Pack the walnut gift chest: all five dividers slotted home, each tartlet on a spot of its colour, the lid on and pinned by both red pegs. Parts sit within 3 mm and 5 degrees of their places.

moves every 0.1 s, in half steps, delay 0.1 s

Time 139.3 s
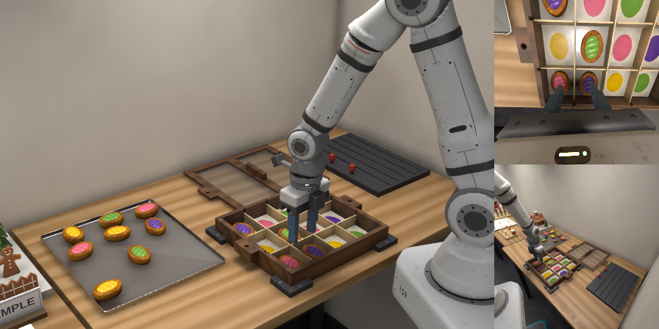C527 R532700551499600501570500572051e573561527

R405496472500462500500
R406498474498462501500
R406500474498462501500
R407500471500462500500
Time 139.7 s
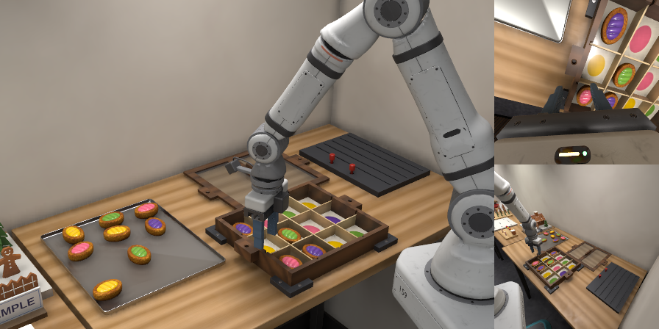C527 R511699545500600501546500589051e563565524

R407502471500462500500
R406502474498462501500
R406504474498462501500
R408504473501462502500
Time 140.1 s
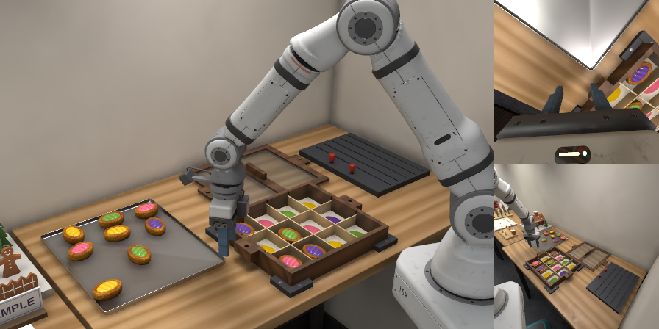C527 R490699540500600500519500598051e551572522

R407504471501462502500
R407506471498462501500
R408508473498464501500
R408508473501464502500
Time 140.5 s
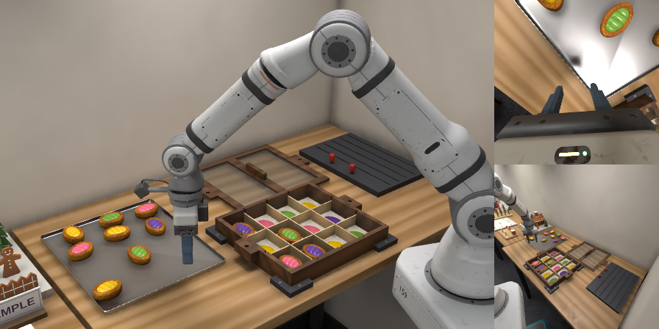C527 R470700534500600500490500599051e540582519

R408508473501462502500
R408510473500462500500
R409512475498462501500
R415514475499462503500
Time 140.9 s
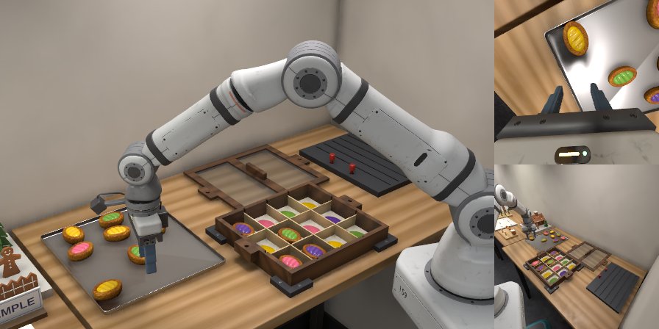C527 R449702528501600500462500593051e528595516

R424514478501464502500
R446512485501470502500
R467510490500478500500
R486504496
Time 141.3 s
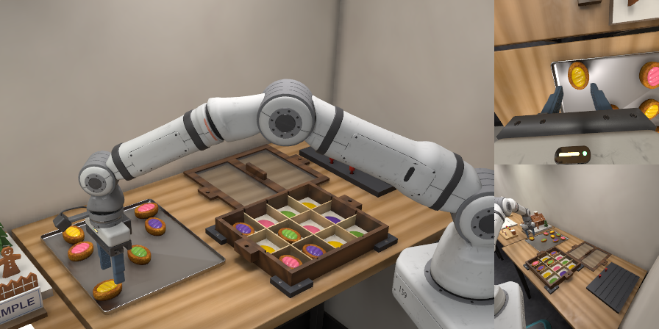C527 R433705523500600500439500579051e519611514

hold
R502500499499500503500
hold
R501498502500500500500
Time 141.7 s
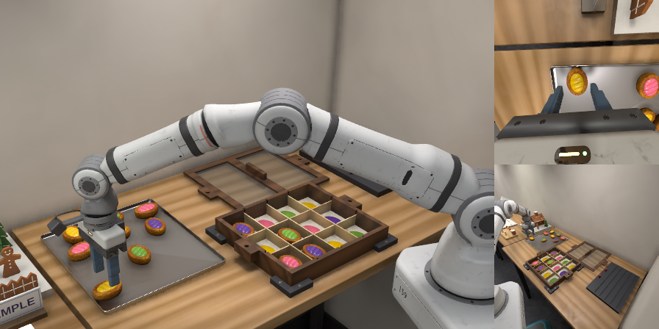C527 R431706523500600500435500576051e518613514

hold
hold
R498514501
R496528499
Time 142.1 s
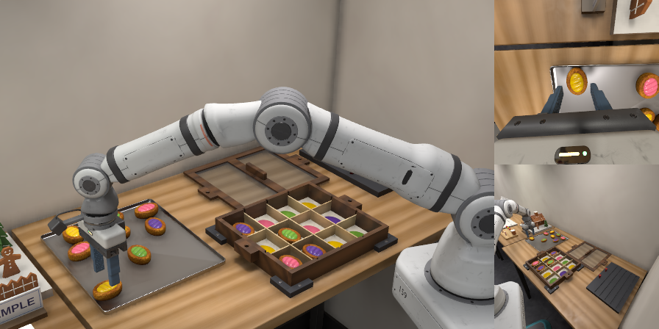C527 R431706523500600500435500576051e518613514

R496532499
R497526499500500500497
R500522500
R500516500
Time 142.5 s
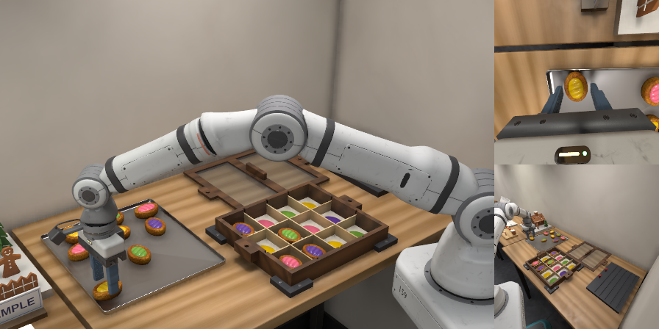C527 R431712523500600500435500576051e516618514

R500508500
R502502499500500500497
hold
R500500500500500500497
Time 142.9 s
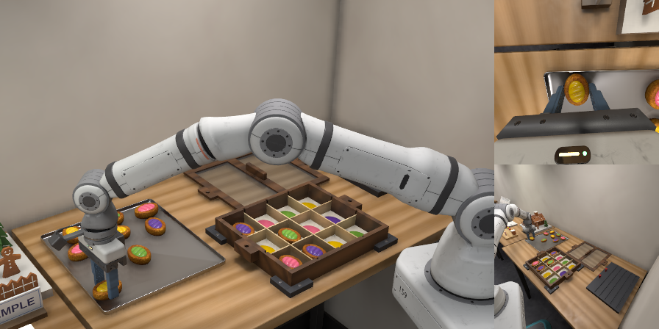C527 R431714523500600500435500576045e516619514

hold
hold
R500500500500500500497
R500498500
R500488500
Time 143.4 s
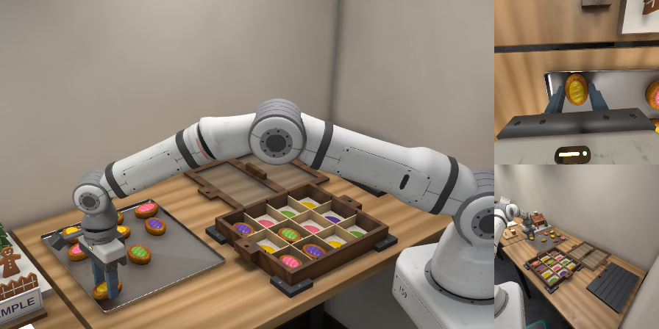C527 R431714523500600500435500576042e516619514

R501476502501500502497
R503464501
R505454502500502500500
R526452508499510498500
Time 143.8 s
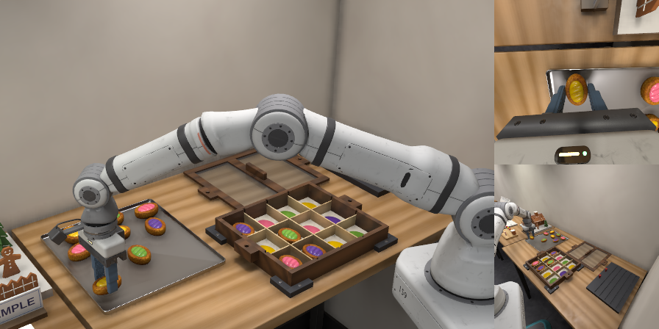C527 R431710523500600500435499576040e517616514

R551456518500518500497
R575462527500526500500
R592472532500532500500
R596482532500536500500
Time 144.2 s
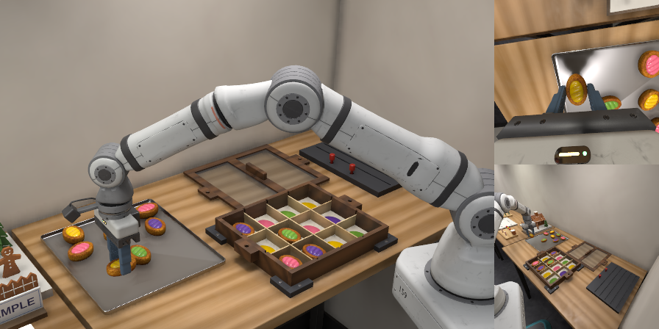C527 R441701526500600500445500584039e524601516

R599486533500536500500
R599490533499534498500
R599492535499534498500
R597492536500536500500
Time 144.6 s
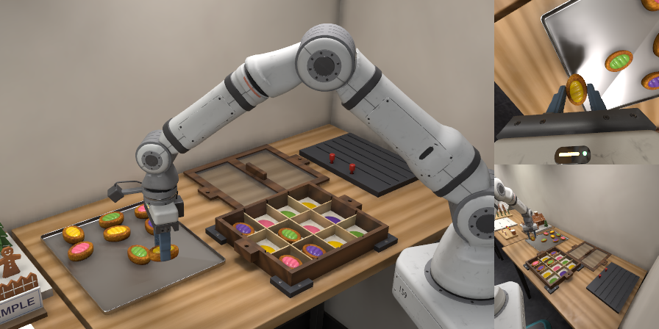C527 R462698533499600500470500595039e537585519

R597494534502536499500
R599496533501534497500
R599498533499534498500
R599498535500534500500
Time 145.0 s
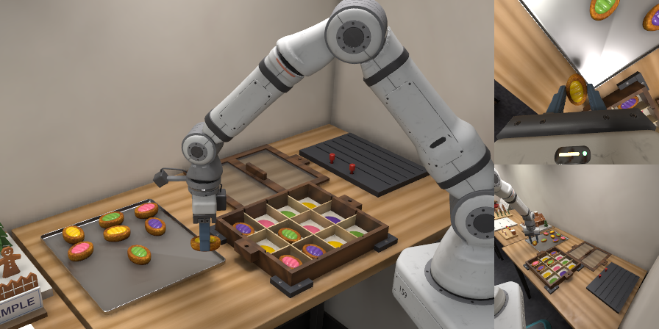C527 R484696541499600500496500600039e549574522

R599498535500534500500
R597500534499534498500
R597500534499536498500
R597502536502536499500
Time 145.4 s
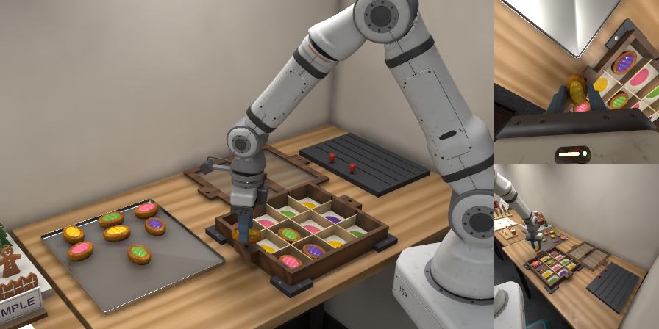C527 R506696548499600500522500598039e562566525

R599502535502534499500
R599504533499534498500
R597506534499534498500
R597508536502534499500
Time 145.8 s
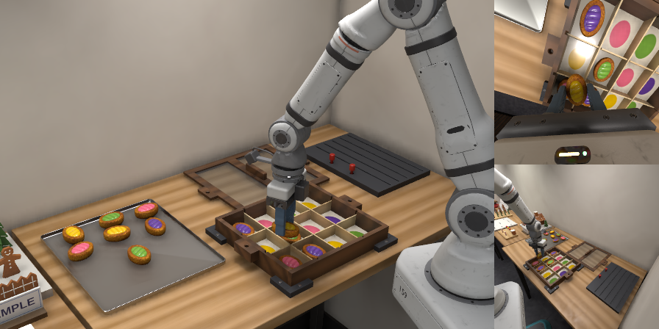C527 R527697555499600500547500588039e573561528

R597508534502536499500
R589510530499536498500
R577512526499534498500
R553510519502526499500
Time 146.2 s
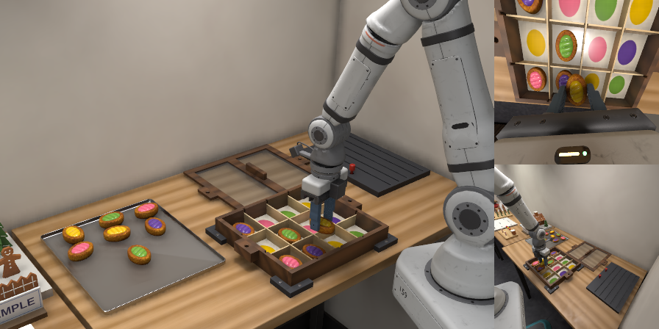C527 R548699562499600500569500572039e582559531

R532508512502518499500
R515504505500510500500
hold
hold
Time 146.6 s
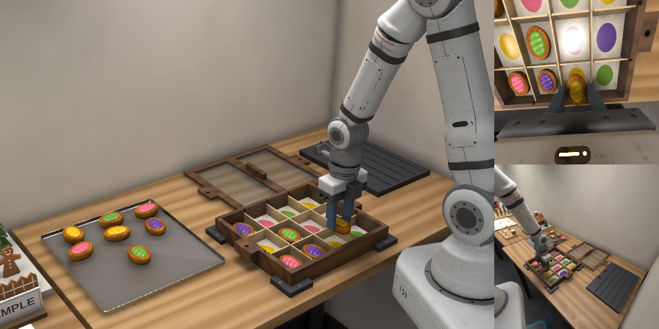C527 R556701565499600501579500561039e585559533

hold
R499514503
R499528503499500498500
R499536503
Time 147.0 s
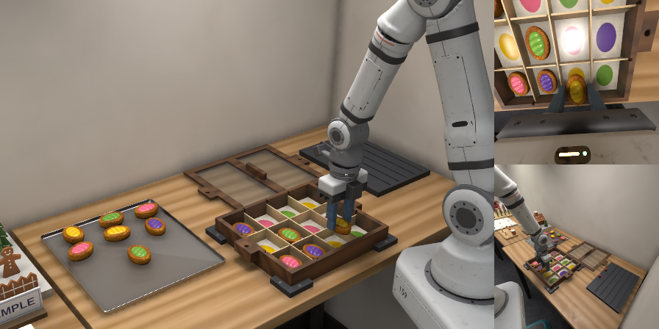C527 R556702565499600501579500561039e584559534

R498538501
R500534500
R500528500
R500522500
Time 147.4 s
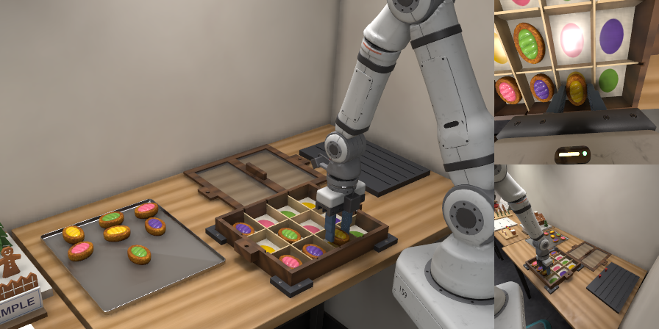C527 R556710565500600500579500561039e578564541

R500516500
hold
hold
hold
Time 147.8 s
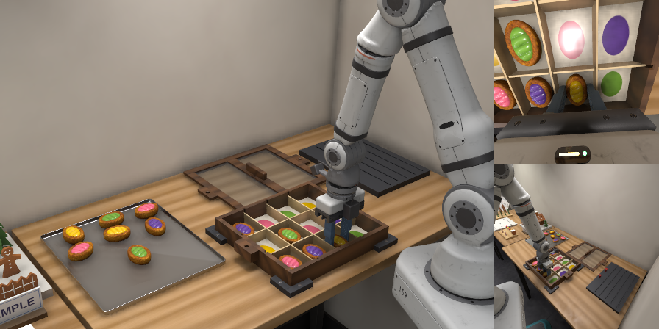C527 R556713565500600500579500561039e575566544

hold
R497500499500500500508
hold
hold
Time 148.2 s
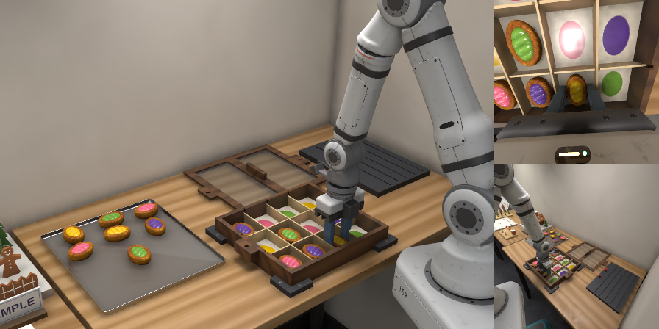C527 R556713565500600500579500561039e575566544

hold
R500498500
R500492500
R500484500
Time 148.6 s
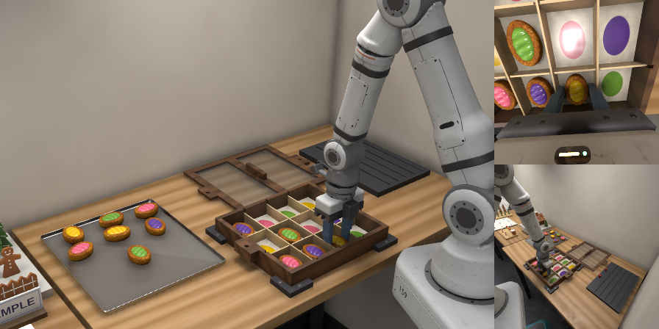C527 R556713565500600500579500561047e575566543

R502476499
R502470499
R500464500
R496460499500502500500
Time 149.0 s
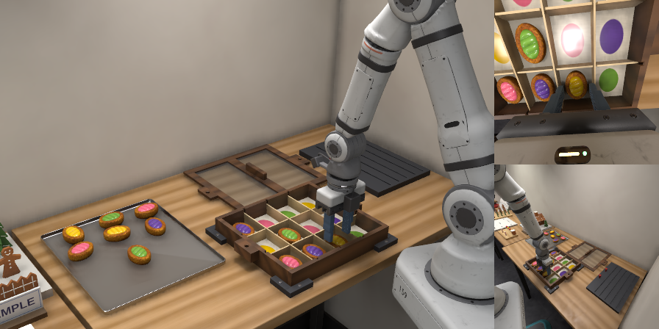C527 R556707565500600500579500561047e579563540

R475458500500508500500
R448462501500518500504
R422470500500526500500
R404478499500530500500
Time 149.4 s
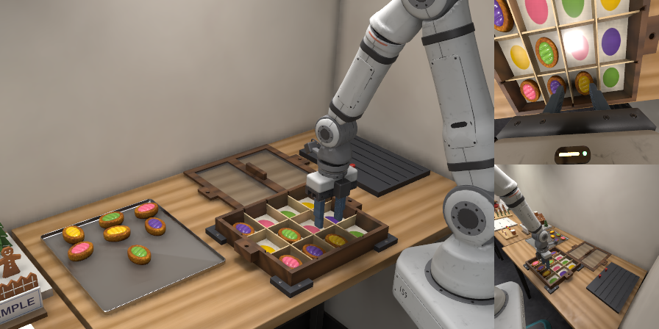C527 R548699565500600501585500553048e582560533

R396486500500532500500
R394490501500532500500
R396494500500532500500
R396496500500532500500
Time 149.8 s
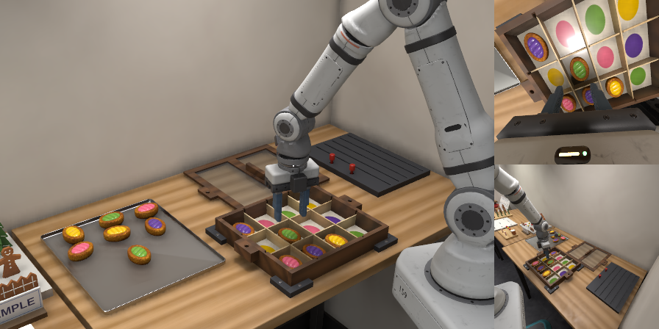C527 R526696566500600501595499531051e573563532

R396498500499532503500
R396498500499532503500
R396500500501532502500
R396500500500532500500
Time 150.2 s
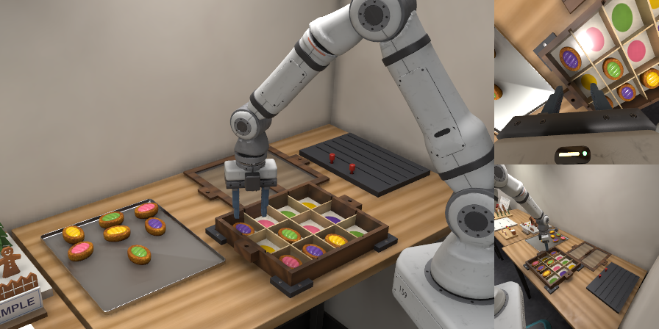C527 R503695566500600500600500507051e561569533

R396502500500534500500
R396504500501534502500
R396506500501532502500
R399506501501532502500
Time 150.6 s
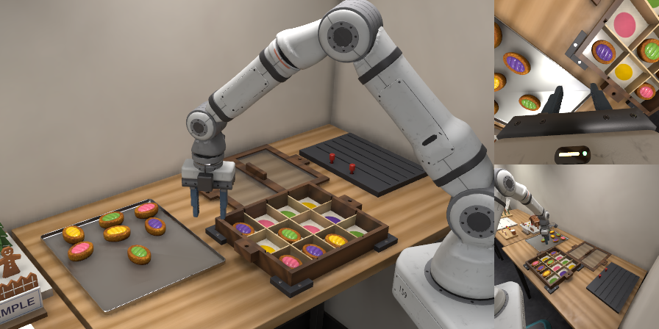C527 R480696566500600500598500482051e548579534

R399508501501532502500
R399510501500532500500
R406512499500532500500
R420514501501530502500
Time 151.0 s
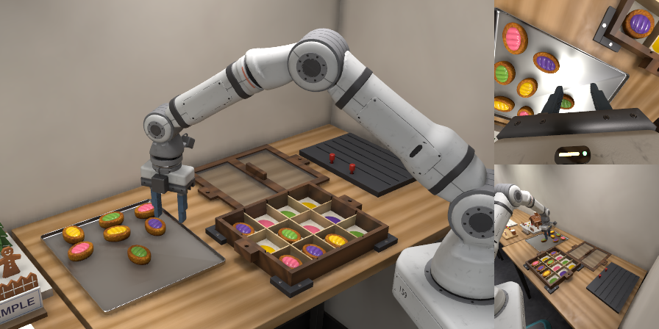C527 R458698567501600500591499459051e535593536

R443512501501524502500
R466510501499518503500
R485504501499510503500
R496500501
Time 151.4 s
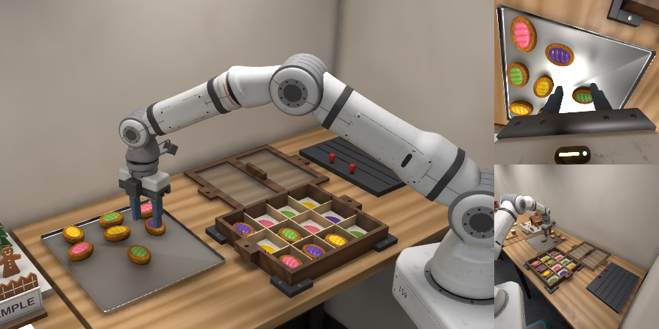C527 R447701567500600500583500444051e527605536

hold
hold
B502500500
B509500500
B518500500
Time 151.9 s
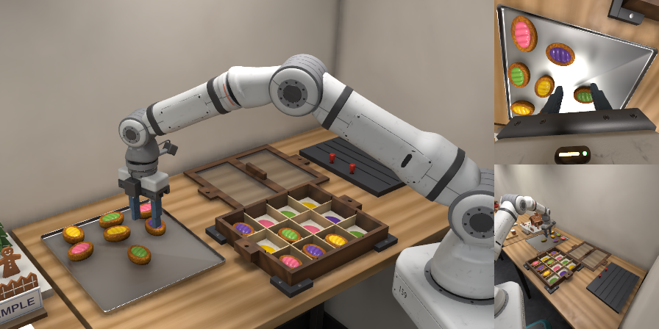C527 R446701567500600500582500443051e526605536

B526500500
B533500499
B539500499
B542500499
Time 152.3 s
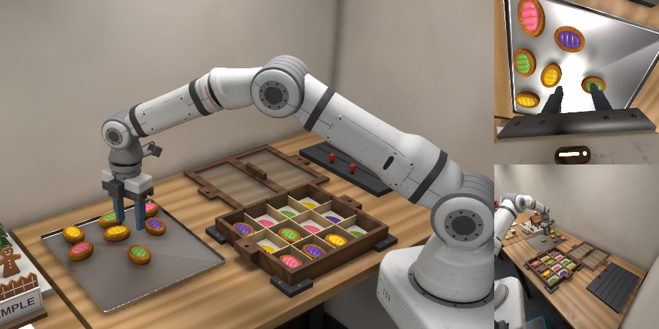C527 R436701564500600500583500444051e516605533

B541500499
B539500499
B535500498
B528500498
